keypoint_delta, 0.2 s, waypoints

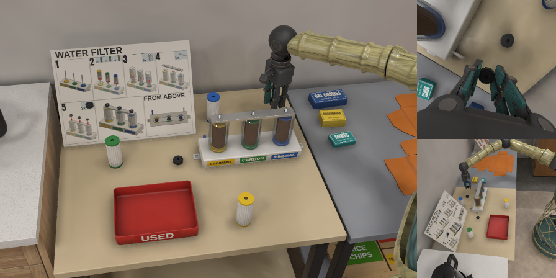R 241 1052 1272, 0 100 -1, -47 1 88, 28. Camera 1132, 2 70 72, 100 -2 0

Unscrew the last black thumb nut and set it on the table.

R500557505483500509516499496
